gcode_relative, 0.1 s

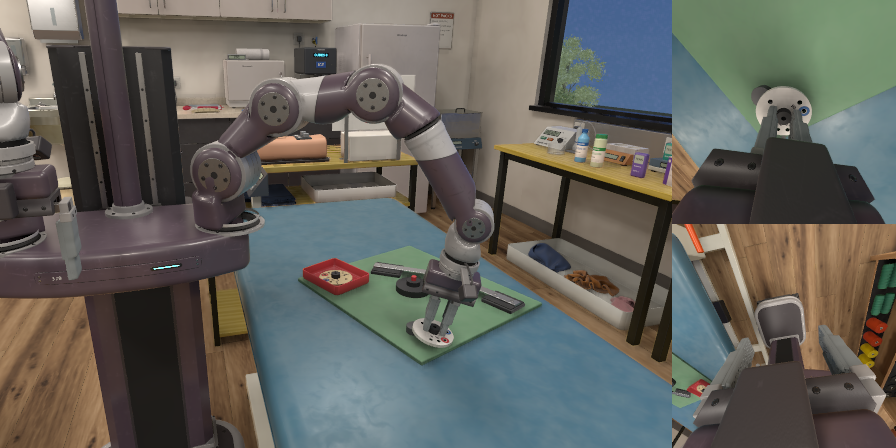R 342 -75 276, 0 0 -100, 0 -100 0, 94. L 241 546 39, -16 -16 -97, 47 86 -21, 21. Base. Camera 943 119 518, -90 29 -33, 30 95 1

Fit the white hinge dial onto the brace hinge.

T2 G91 G1 X0.2 Y-0.2 Z7.0 A0.0 B0.0 C0.0 S12.9
